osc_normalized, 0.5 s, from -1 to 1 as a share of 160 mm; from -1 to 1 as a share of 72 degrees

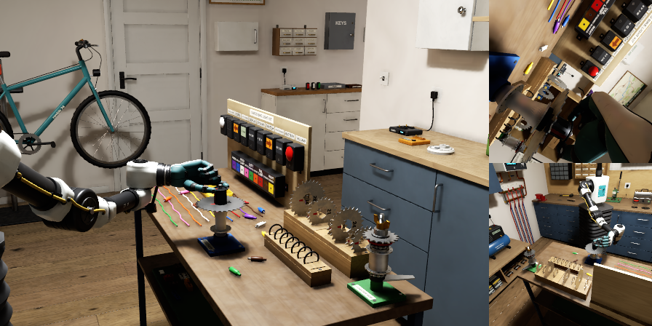R 613 -410 169, -34 -94 -7, 94 -34 0, 24, tips 15 19 124, 15 73 125, 6 44 71, -10 40 63, -22 39 57. Base. Camera -621 -862 581, 92 28 -25, 30 -96 1

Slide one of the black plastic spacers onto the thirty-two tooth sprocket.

[0.004, 0.000, -0.028, 0.000, 0.000, 0.000, 0.80, 0.000, 0.000, 0.000, 0.000, 0.000, 0.000, 0.000, 0.000, 0.000, 0.000, 0.000, 0.000, 0.000, 0.000, 0.000, 0.000, 0.000, 0.000]
